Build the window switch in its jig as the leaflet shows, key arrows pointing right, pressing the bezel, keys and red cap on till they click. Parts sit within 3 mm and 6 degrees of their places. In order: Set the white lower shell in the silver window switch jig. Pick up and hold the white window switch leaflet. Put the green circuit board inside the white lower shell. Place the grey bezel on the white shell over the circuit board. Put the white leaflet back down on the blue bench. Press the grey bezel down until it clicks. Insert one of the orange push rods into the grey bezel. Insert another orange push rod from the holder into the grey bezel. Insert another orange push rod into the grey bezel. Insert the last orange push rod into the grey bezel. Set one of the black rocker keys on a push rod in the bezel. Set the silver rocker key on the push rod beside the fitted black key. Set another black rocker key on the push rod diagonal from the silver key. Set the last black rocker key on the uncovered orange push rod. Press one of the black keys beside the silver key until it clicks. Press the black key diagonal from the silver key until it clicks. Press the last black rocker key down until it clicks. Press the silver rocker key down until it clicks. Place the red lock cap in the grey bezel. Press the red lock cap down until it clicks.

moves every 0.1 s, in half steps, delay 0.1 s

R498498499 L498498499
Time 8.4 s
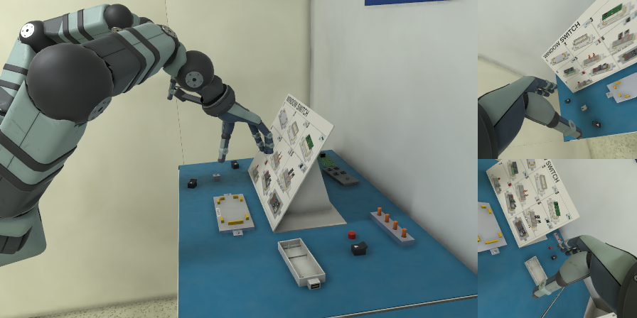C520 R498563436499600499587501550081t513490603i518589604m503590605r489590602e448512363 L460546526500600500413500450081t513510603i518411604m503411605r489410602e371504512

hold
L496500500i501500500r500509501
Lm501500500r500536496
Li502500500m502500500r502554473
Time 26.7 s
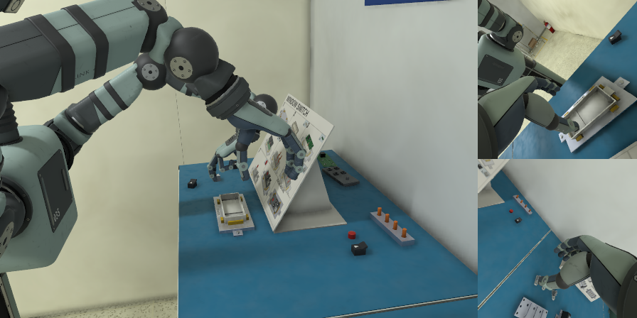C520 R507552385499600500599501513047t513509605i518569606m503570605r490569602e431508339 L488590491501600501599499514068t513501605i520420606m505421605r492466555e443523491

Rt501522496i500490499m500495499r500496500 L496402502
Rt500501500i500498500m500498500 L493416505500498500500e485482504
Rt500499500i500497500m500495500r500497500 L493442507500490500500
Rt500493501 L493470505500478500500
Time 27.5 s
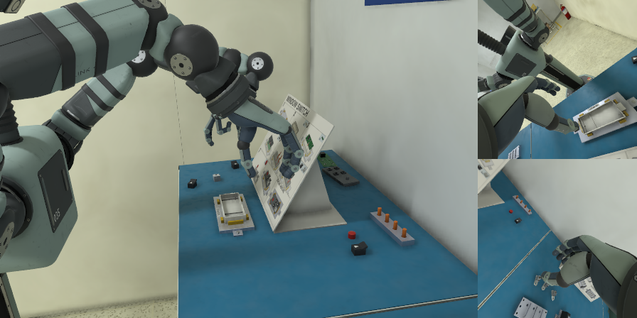C520 R507552385499600500599501513037t513515604i518564605m503564605r490564602e431508340 L487571492500600501593499538068t513501605i520420606m506421605r492466555e437518497

L493496505500464500500
L493496505500464498500
R498498500 L493496505500462498500
L491498505500462500500
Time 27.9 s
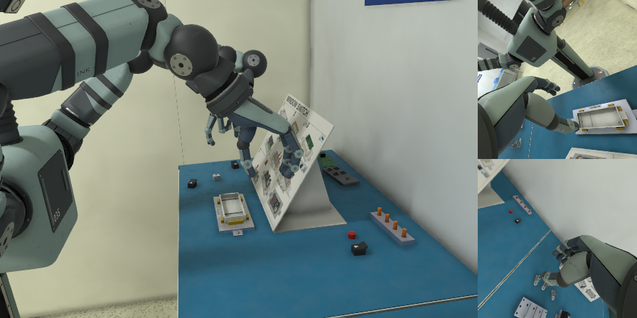C520 R507552385499600500599501513037t513515604i518564605m503564605r490564602e431508340 L486570493501600501578499562068t513501605i520420606m506421605r492466555e434516502

L491498505500464500500
L491498505500464500500
L491498505500464500500
L491498505500464500500
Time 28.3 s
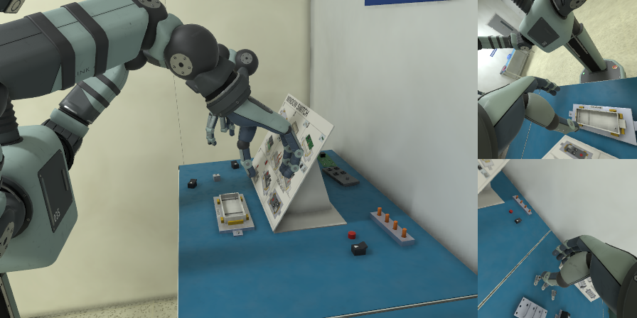C520 R507552385499600500599501513037t513515604i518564605m503564605r490564602e431508340 L485570494500600501558499581068t513501605i520420606m506421605r492466555e429515509

L493498505500462500500
L493498507500462498500
L491498507500464498500
L491496505500464500500
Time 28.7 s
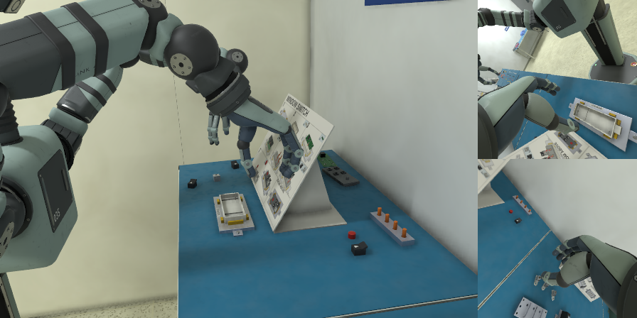C520 R507552385499600500599501513037t513515604i518564605m503564605r490564602e431508340 L484570496500600501529499596068t513501605i520420606m506421605r492466555e421513516

L491496505500464500500
L493498505500464498500
L493498505500462498500
L491498505500462500500
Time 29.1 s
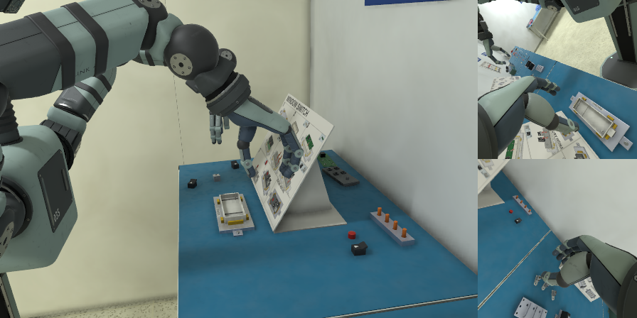C520 R507552385499600500599501513037t513515604i518564605m503564605r490564602e431508340 L483569497500600501501499600068t513501605i520420606m506421605r492466555e413513523

L491498505500464500500e473510529
L493496505500464500500
L493496505500462500500
L491498505500462498500
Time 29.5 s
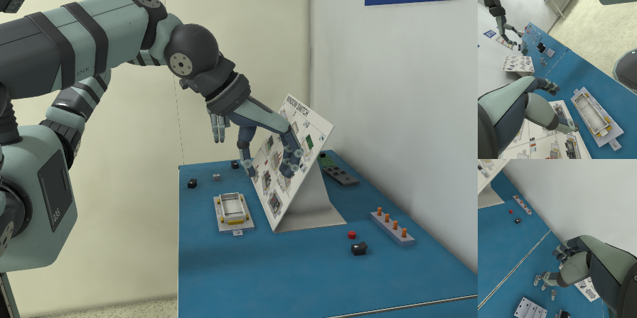C520 R507552385499600500599501513037t513515604i518564605m503564605r490564602e431508340 L481569499499600501473499596068t513501605i520420606m506421605r492466555e407515528

L491498505500464498500
L492496503500464500500
L494498503500464500500
L493498505500464498500
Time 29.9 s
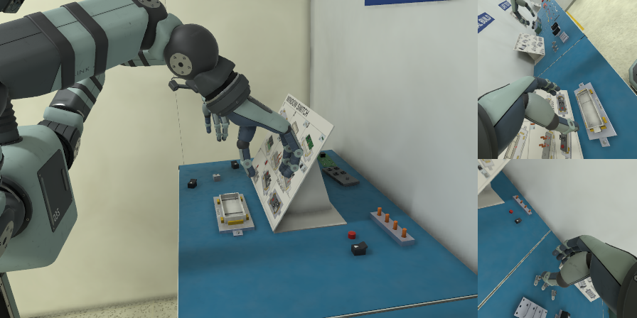C520 R507552385499600500599501513037t513515604i518564605m503564605r490564602e431508340 L480569500499600500448499585068t513501605i520420606m506421605r492466555e400516533

L493498505500462498500
L491498505500462500500e481508512
L492498503500464500500e488516517
L494496503502464500500e494522519
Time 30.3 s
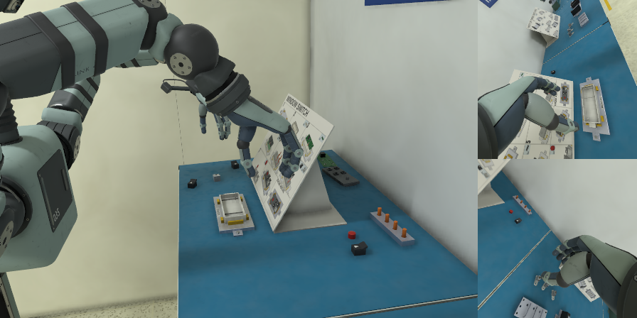C520 R507552385499600500599501513037t513515604i518564605m503564605r490564602e431508340 L479569501500600500428500569068t513501605i520420606m506421605r492466555e395518535

L493498505502464500500e498524518
L493498505500464500500e498522516
L492498503500464500500e501518512
L492498503500466498500e503514508
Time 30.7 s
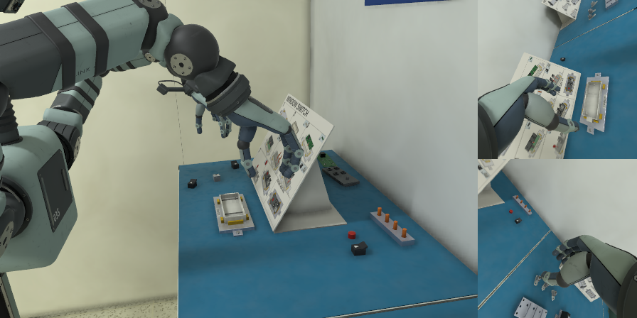C520 R507552385499600499599501513037t513515604i518564605m503564605r490564602e431508340 L478569502499600500410499544068t513501605i520420606m506421605r492466555e394524540

L494496503500470498500e506510505
L496498502500476500500e510508503
L496500502500482500500
L496498502500486500500e508504501
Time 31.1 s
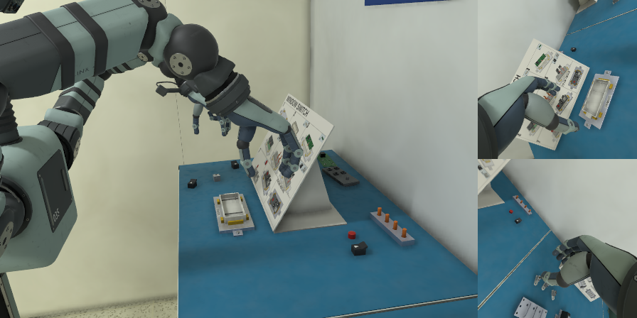C520 R507552385499600500599501513037t513515604i518564605m503564605r490564602e431508340 L477569503500600500403500526068t513501605i520420606m506421605r492466555e395526541

L496498502502490500500
hold
hold
L498498498500500500500
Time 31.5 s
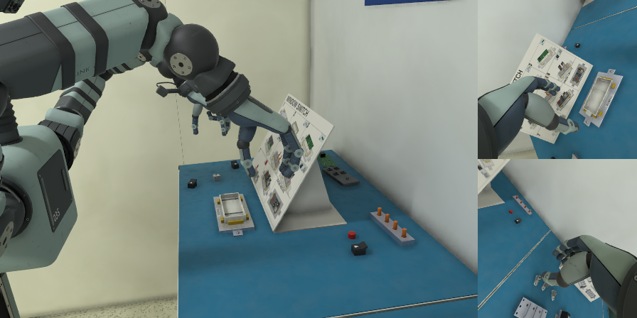C520 R507552385499600499599501513037t513515604i518564605m503564605r490564602e431508340 L477569503500600501402500521068t513501605i520420606m506421605r492466555e395526541

hold
hold
R496498498
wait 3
B501502500
B504508500
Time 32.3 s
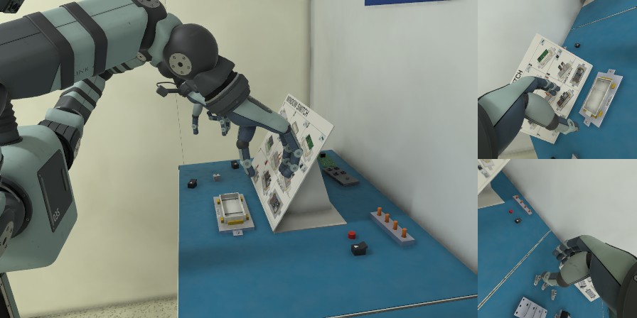C520 R507552385499600500599501513037t513515604i518564605m503564605r490564602e431508340 L477568504500600501402500522068t513501605i520420606m506421605r492466555e395526541

B508518500
B512528500
B516536500
B520543501
